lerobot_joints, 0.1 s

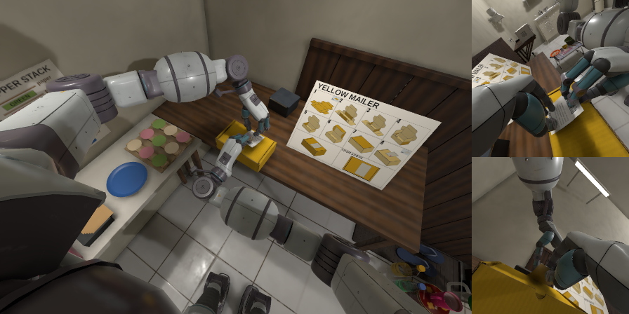R joints 38 6 -83 91 -72 -101 91, 567 147 910, 85 -28 -45, 41 -18 89, 0, tips 22 51 152, 30 66 154, 6 68 153. L joints 71 43 -75 89 103 -69 -69, 638 133 915, 0 2 -100, 25 97 2, 16, tips 21 -40 153, 30 -76 155, 6 -76 155. Torso joints 555. Base. Camera 113 23 1521, 51 18 -84, 34 -94 0
{"right_j1.pos": 37.6, "right_j2.pos": 5.7, "right_j3.pos": -82.7, "right_j4.pos": 90.9, "right_j5.pos": -72.4, "right_j6.pos": -101.1, "right_j7.pos": 91.1, "right_grip.pos": 0, "right_thumb_x.pos": 21.9, "right_thumb_y.pos": 50.6, "right_thumb_z.pos": 151.8, "right_index_x.pos": 29.7, "right_index_y.pos": 65.7, "right_index_z.pos": 153.6, "right_middle_x.pos": 5.9, "right_middle_y.pos": 67.9, "right_middle_z.pos": 153.4, "left_j1.pos": 71.2, "left_j2.pos": 43.3, "left_j3.pos": -74.8, "left_j4.pos": 88.8, "left_j5.pos": 102.8, "left_j6.pos": -68.5, "left_j7.pos": -68.6, "left_grip.pos": 13, "left_thumb_x.pos": 21.2, "left_thumb_y.pos": -40.0, "left_thumb_z.pos": 153.0, "left_index_x.pos": 29.9, "left_index_y.pos": -76.4, "left_index_z.pos": 154.7, "left_middle_x.pos": 5.8, "left_middle_y.pos": -76.3, "left_middle_z.pos": 154.8, "t1.pos": 554.6, "forward.pos": 0.0, "left.pos": 0.0, "turn_left.pos": 0.0}

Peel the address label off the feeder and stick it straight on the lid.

{"right_j1.pos": 37.3, "right_j2.pos": 5.6, "right_j3.pos": -82.8, "right_j4.pos": 90.4, "right_j5.pos": -72.5, "right_j6.pos": -101.0, "right_j7.pos": 91.6, "right_grip.pos": 0, "right_thumb_x.pos": 22.5, "right_thumb_y.pos": 61.7, "right_thumb_z.pos": 147.7, "right_index_x.pos": 29.1, "right_index_y.pos": 56.1, "right_index_z.pos": 149.7, "right_middle_x.pos": 6.2, "right_middle_y.pos": 64.4, "right_middle_z.pos": 151.5, "left_j1.pos": 69.8, "left_j2.pos": 42.3, "left_j3.pos": -75.0, "left_j4.pos": 88.3, "left_j5.pos": 101.8, "left_j6.pos": -67.0, "left_j7.pos": -68.7, "left_grip.pos": 14, "left_thumb_x.pos": 21.4, "left_thumb_y.pos": -39.6, "left_thumb_z.pos": 153.1, "left_index_x.pos": 29.9, "left_index_y.pos": -76.3, "left_index_z.pos": 154.7, "left_middle_x.pos": 5.8, "left_middle_y.pos": -76.2, "left_middle_z.pos": 154.4, "t1.pos": 554.8, "forward.pos": -0.1, "left.pos": 0.1, "turn_left.pos": 0.0}
